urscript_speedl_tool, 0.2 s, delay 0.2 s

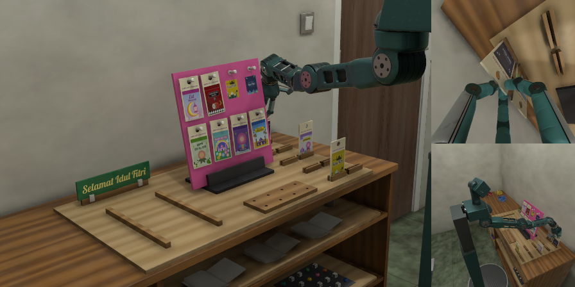R 145 538 2018, -28 94 19, -35 9 -93, 3, tips 0 -9 153, 10 5 148, -8 5 153. Base. Camera 676, -1 30 95, 100 4 0

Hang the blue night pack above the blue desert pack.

speedl(in_tool([-0.014, -0.006, -0.039, 0.00, 0.00, 0.00]), a=5)
rq_move(254)
set_thumb([0.000, 0.000, 0.000])
set_index([0.000, 0.000, 0.000])
set_middle([0.000, 0.000, 0.000])
set_base([0.000, 0.000, 0.00])
